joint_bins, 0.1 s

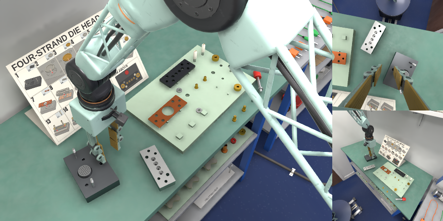R joints -5 46 101 1 33 1, 822 70 93, 0 1 -100, -5 100 1, 47. Torso joints 148. Camera 294 377 1041, 42 -44 -79, -72 -69 0

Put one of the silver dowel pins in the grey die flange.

134 127 132 128 126 122 30 128
